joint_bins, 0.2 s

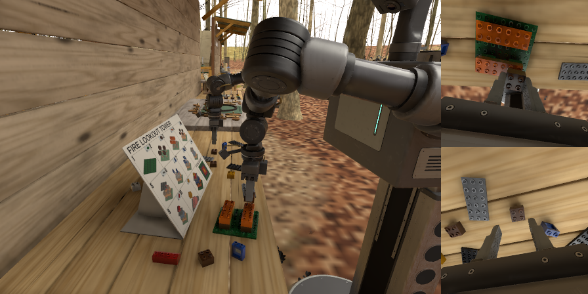R joints 103 61 -121 75 -73 11 -70, 502 -583 838, 0 0 -100, -11 -99 0, 50. L joints 105 -7 -114 105 -61 8 3, 417 -22 848, 0 0 -100, -30 -95 0, 31. Torso joints 667. Base. Camera 557 622 1237, -7 -94 -34, -100 7 1

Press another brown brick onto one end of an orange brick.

122 127 128 120 132 131 128 115 125 127 127 126 128 125 132 1 128 128 128 128
